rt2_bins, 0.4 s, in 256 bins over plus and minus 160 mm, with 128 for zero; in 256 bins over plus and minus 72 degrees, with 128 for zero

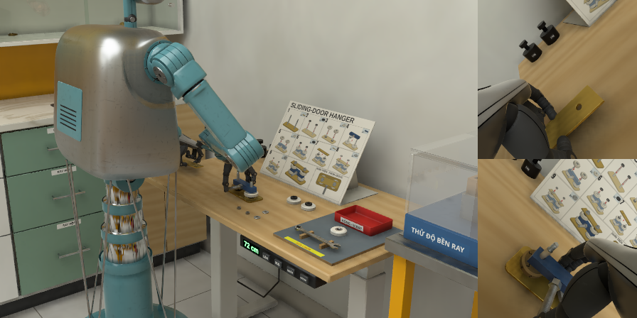R 382 -103 39, 0 0 -100, 100 -10 0, 75, tips 15 3 125, 21 93 126, 4 94 125. L 406 231 18, 0 -1 -100, -100 1 0, 17, tips 18 -24 107, 17 -67 108, 6 -45 63. Base. Camera -779 -1623 749, 58 76 -31, 79 -61 0

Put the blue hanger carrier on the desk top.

0 128 128 175 128 128 128 94 128 128 128 128 128 128 128 128 128 128 128 128 128 128 128 251 128 128 128 128 128 128 128 128 128 128 128 128
